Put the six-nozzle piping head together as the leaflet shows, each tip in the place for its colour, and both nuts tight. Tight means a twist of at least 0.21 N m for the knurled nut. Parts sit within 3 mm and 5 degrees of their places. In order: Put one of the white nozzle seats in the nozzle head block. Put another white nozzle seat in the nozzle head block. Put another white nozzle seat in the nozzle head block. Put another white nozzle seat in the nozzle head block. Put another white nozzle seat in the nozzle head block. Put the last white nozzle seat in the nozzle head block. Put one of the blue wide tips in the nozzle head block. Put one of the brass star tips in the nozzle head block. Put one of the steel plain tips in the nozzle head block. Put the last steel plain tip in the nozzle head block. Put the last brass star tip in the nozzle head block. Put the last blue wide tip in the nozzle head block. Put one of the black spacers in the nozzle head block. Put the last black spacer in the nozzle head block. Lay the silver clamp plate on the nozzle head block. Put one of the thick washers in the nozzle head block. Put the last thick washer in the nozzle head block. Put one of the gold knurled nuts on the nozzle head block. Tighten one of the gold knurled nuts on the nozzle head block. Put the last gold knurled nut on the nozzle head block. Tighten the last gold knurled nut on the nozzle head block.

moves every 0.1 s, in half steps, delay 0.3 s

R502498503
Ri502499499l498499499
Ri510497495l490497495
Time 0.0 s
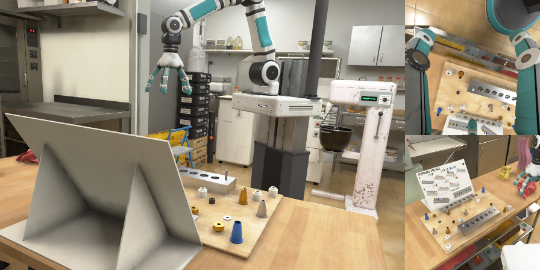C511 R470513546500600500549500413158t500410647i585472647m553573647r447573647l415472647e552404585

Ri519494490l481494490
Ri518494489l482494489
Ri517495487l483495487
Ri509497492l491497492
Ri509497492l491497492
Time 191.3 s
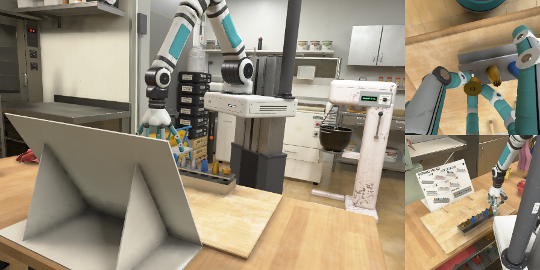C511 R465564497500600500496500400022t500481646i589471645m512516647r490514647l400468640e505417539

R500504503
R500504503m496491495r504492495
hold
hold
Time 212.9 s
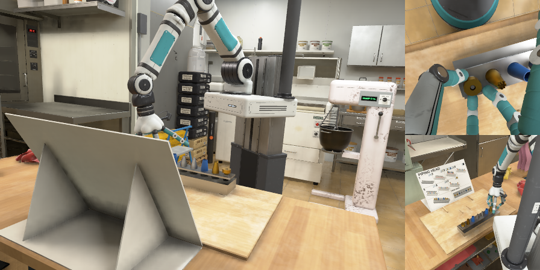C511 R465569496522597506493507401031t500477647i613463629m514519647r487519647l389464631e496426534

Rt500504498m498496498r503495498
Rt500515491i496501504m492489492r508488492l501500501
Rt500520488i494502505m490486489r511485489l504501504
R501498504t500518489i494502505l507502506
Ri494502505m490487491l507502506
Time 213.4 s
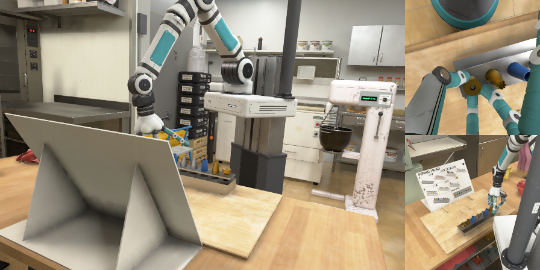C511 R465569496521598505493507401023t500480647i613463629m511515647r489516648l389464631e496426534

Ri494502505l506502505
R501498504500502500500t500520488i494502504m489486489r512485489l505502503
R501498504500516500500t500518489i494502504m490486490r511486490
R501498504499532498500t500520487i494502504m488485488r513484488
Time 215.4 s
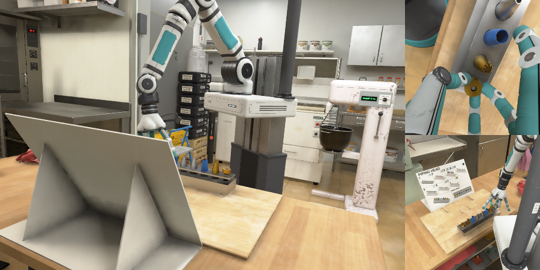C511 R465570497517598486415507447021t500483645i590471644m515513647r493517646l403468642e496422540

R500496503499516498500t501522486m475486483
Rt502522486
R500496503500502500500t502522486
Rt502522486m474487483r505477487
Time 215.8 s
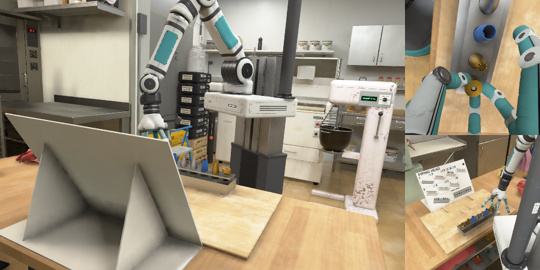C511 R465570497514598483407507465021t500483645i590471645m515513646r493517646l403468642e497421541

Rt502522486
Rt501517490m482487487r507484490
Rt500506497m493496497r502494497l499500500
R500494503500500500500t500499500m501500500r500501500
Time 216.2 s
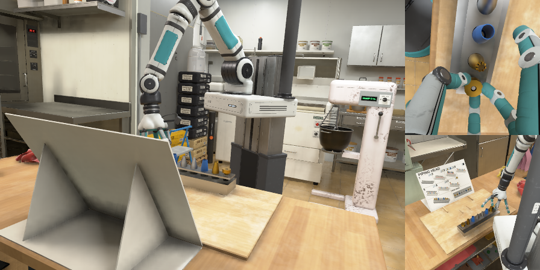C511 R465570497514597483407507465021t500482645i590471645m514513646r492516646l402468642e497421541

Rm500501500
R501496502500498500500r499500500
R503498500500484500500t500500499m499501499r499501499l501500501
R500498500500468500500t500498499i502500499m501503499r498502499l500500501
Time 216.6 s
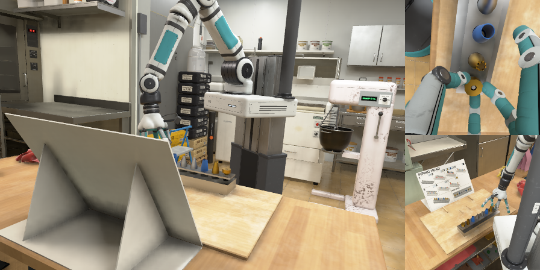C511 R465569497514597483407507465024t500480646i590471645m516514647r492518646l402469642e497421541

R500498500500456500500t500496499m502504499r497504499l499500500
R501498502500448500500m502503500r498503500
R501498502500444500500t500498501i507497497m501503501r497502501l495498497
R501500502500444500500t500498502i522492485m496501501r497498501l485495488
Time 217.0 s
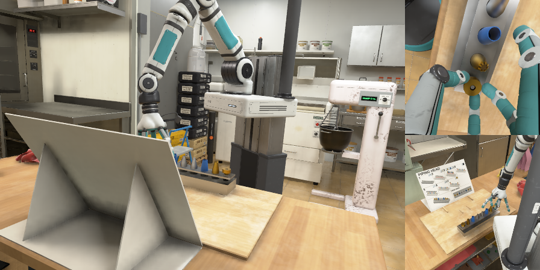C511 R465569497516598485414507450028t500478645i590471644m516516646r491519646l402468641e497421540

R500500500500452500500t500502501m494498500r499496501
R501500502500462500500t500504501r501495501
R501498502500478500500t500505500m496496499r502496500
R500498503t500505500m497496500r503495500
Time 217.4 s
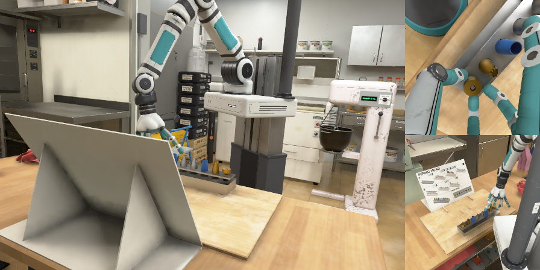C511 R465569497521598493442507419033t500475646i605466636m515519647r487520646l393466635e496423538

Rt500501500m500499500r501499500
Rt500510495i498501502m495493495r506492495l501500501
Rt500519488i494502505m490486489r510485489l504501504
Rt500525483m486481485r514481485l507502506
Rt500522486i494502505m488483488r511483488l507502506
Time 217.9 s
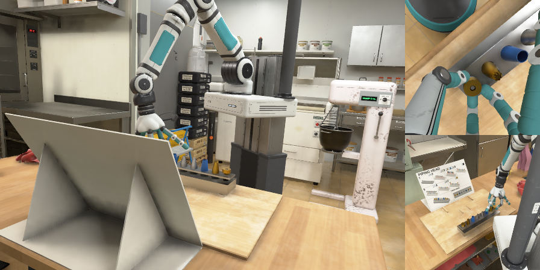C511 R465569497522598496453507412025t500479647i613463629m512516647r488516648l387464629e495425537

R502496503499502498500t500522486i494502505m488482488r511483488l506502505
R502496503499516498500t500523484i494502505m487481486r511482487l506502505
R501496504500530500500i494502504l505502504
R501496504500534500500i494502504
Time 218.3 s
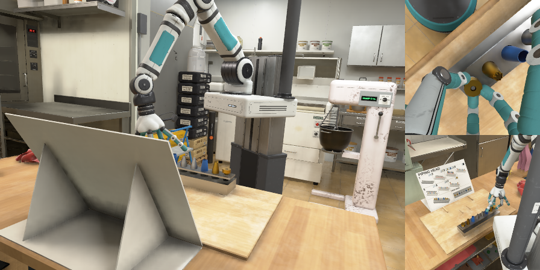C511 R465570497522598496453507412021t500481646i607465634m511515646r490515646l393465635e495425537

R501496504500536500500t500523485i494502504r509480487
R499496506500536500500i493502504m485483486l501500501
R499496506500534500500t500520487m485486488r506480488
R499496506500532500500t500522486m483485487r506478487
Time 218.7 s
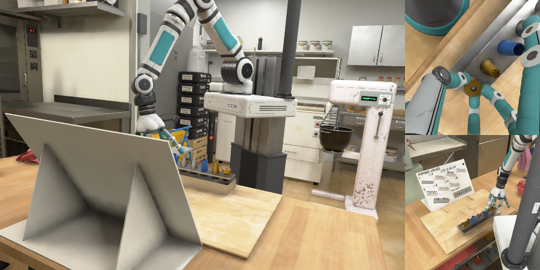C511 R465570497521597492438507422021t500482645i599468640m512514646r492517646l399467639e495424538

R499496508498532501500i497501502r505477487
R499496508498532501500t501522486i497501501m482487487r504476487
R499496508500530500500t501522486m481487487r503475487
R499496508500528500500t501521486m479488486r502474486
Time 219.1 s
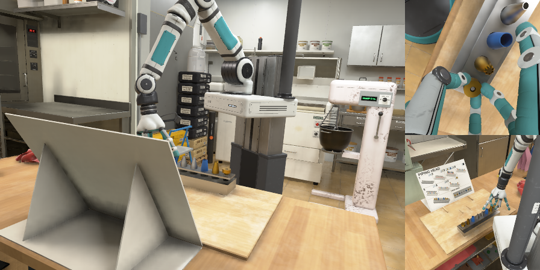C511 R465570497519597487420507440021t500482645i593470643m514512645r494518646l400468640e496423539

R499496508500528500500t501521486i499501500r501473486
R500496507500528500500t501521486m476489485r505477487
R500496507500528500500t501521486m474490485r507480488
R500496507500528500500t501521487
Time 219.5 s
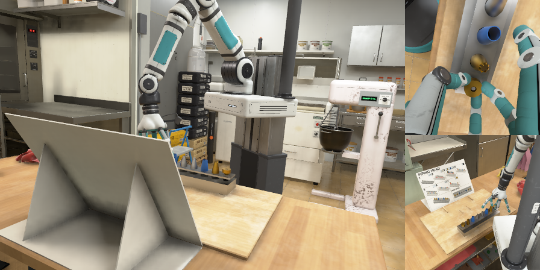C511 R465570497515597483409507459021t500483645i590471645m516511646r492516646l400468640e497421541

R501496504500524500500t502521487m472490484
R499496506500516500500t502521487m471490484r506479488
Rt502521487m471491484
R499498506t502521487m470491483
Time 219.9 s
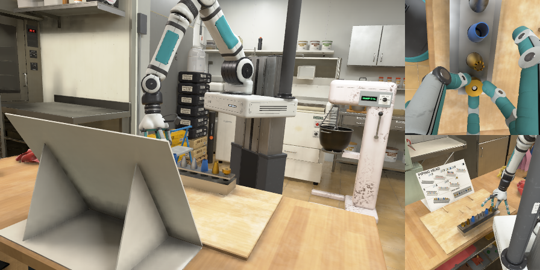C511 R465570498511598481403507477021t500483645i589472645m517511646r492515645l400468640e498420542

Rt502521487
Rt502516491m477490487r505484491
R499496506t501506497m493496497r502494497
Rt500499500m501500500r499500500
Rm500501500r499500500
Rr499501500
Rt500500499m498501499r499501500
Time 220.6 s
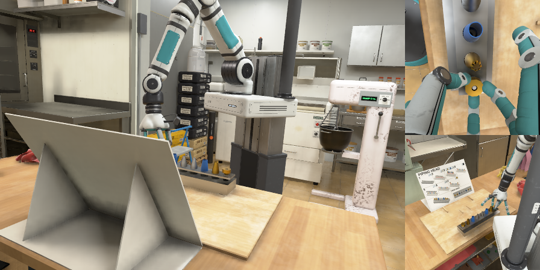C511 R465570498510598480402507483022t500482645i589472645m518512646r492516645l400468640e498420542

R501496502501500502500t500497499i503499499m499504499r497503500l498499499
R504488502512500506500t500493500i510497495m500507499r495505500l495498496
R504478502526500511500t500492501i513496492m500508500r495504501l492497493
R503474498531498514500t500497501i513496492m497506500r497502501l492498493
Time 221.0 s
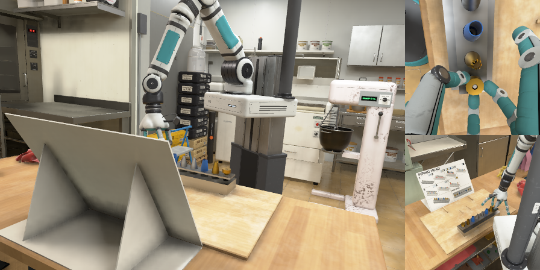C511 R465570498510598480401507484026t500480645i589471645m520513647r491517646l400468640e498420542

R502466499522498513500t500497501i511496493m499505501r496503501l493498494
R501450504t500494500i508497494m501506500r495506500l495499496
R503436510t500491500i507497494m504507500r494508500
R504430512t500490500m506508500r493509500l496498496
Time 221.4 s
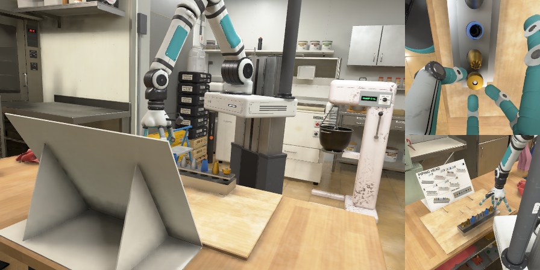C511 R465565498502600498401501484038t500473646i603467637m518522646r486521646l396466637e503418539

R506428515t500489500m506509500r493509500
R510428520502500499500t500489500i504499497m507510500r493510500l496499497
R515432526t500489500m507510500r493510500l495499496
R517436532t500490500m506509500r494509500l496499497
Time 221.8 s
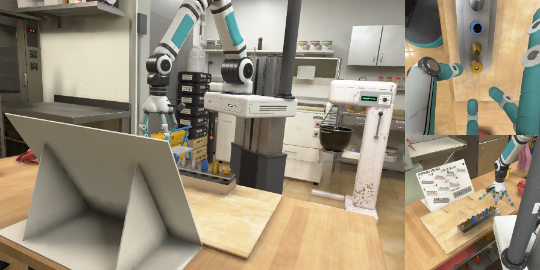C511 R465551500500600499401500484058t500462646i610464632m522530647r478530646l395466636e511412545

R518444541l496499497
R523454548l496499496
R519470538r499501500l496499496
R509488518
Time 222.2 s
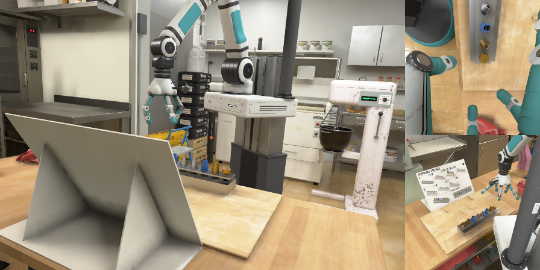C511 R469537505500600500401500484085t500449646i613463629m530541647r471541646l391465633e521405556

hold
hold
hold
hold
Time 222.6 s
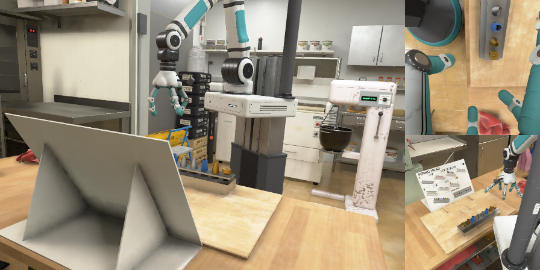C511 R472532512500600500401500484089t500447646i613463629m531543646r469542646l390465632e528402563

hold
hold
hold
hold
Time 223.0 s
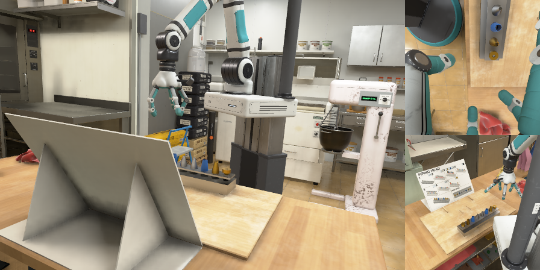C511 R471532511500600500401500484089t500447646i613463629m531543646r469542646l390465632e528402563

hold
hold
hold
hold
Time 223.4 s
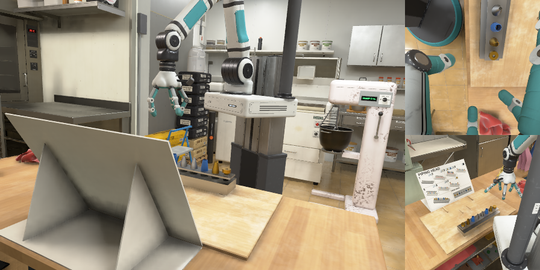C511 R471532511500600500401500484089t500447646i613463629m531543646r469542646l390465632e528402563

hold
hold
hold
hold
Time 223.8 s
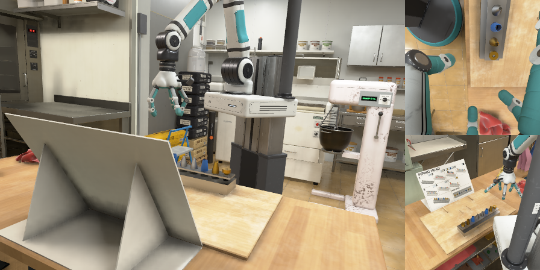C511 R471532511500600500401500484089t500447646i613463629m531543646r469542646l390465632e528402563

done
